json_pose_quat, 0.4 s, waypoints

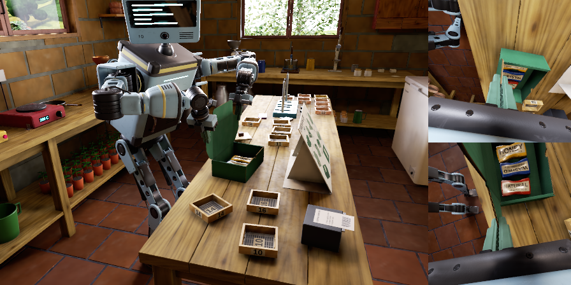R 455 -159 952, -8 37 -92, 98 21 0, 2. L 401 172 952, 5 -37 -93, 99 11 0, 2. Base. Camera 1175 -1102 1406, -55 75 -37, 81 58 -2
{"right": {"position": [0.455, -0.159, 0.952], "rotation": [0.150, -0.618, -0.762, -0.123], "gripper": 0.002}, "left": {"position": [0.401, 0.172, 0.952], "rotation": [0.145, 0.654, 0.732, -0.126], "gripper": 0.002}, "base": [0.000, 0.000, 0.000]}

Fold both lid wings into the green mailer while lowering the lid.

{"right": {"position": [0.474, -0.150, 0.952], "rotation": [0.169, -0.464, -0.864, -0.095], "gripper": 0.000}, "left": {"position": [0.423, 0.171, 0.952], "rotation": [0.119, 0.780, 0.596, -0.151], "gripper": 0.000}}
